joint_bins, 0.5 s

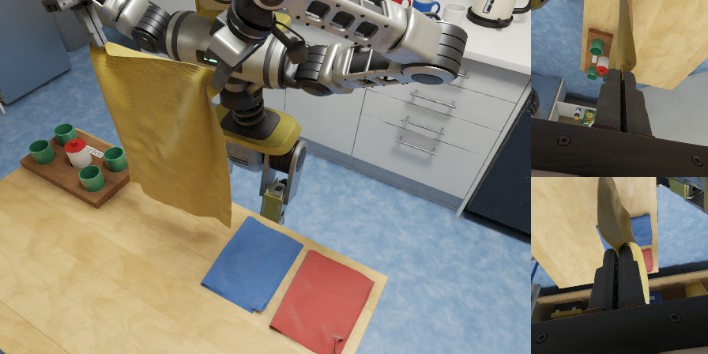R joints 158 49 -110 106 -32 96 154, 288 -158 1302, 2 26 -96, -100 8 0, 2. L joints 142 50 -97 104 -33 89 -30, 309 121 1301, -4 -46 -89, 100 -7 0, 2. Torso joints 447. Base. Camera 824 438 1691, -63 -28 -72, -42 91 1

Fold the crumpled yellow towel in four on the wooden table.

128 128 128 128 128 128 128 0 128 128 128 128 128 128 128 0 128 128 128 124
